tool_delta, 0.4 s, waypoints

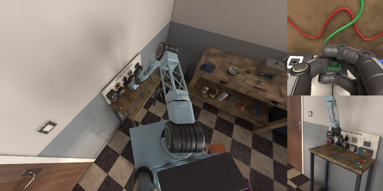R -162 1080 794, -47 84 28, -51 -1 -86, 2, tips 0 -16 176, 30 -16 151, 0 10 177, -30 -19 145. Base. Head -13 58. Camera 1139, 0 85 52, 100 0 0

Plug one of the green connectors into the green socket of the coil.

R498500501500499500498t500508499i500500500m500497498r500501501 B501500501
